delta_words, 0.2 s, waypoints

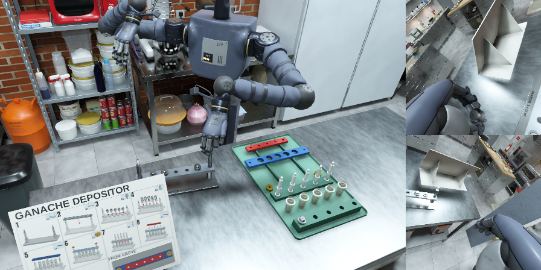R -287 512 1201, 0 100 0, -40 0 -92, 96, tips 15 -12 123, 21 106 124, 4 106 125, -13 107 122, -28 104 102. L 38 679 817, 0 100 0, 30 0 95, 22, tips 15 -28 124, 24 -65 125, 7 -65 125, -10 -43 55, -22 -42 51. Base. Camera 914, 1 60 80, 100 -2 0

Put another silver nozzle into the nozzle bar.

R right 0t500500500 L left 52 away 19 ccw 1 close 15t501486496i498506498m500508497r500500500l500500500 B500500500
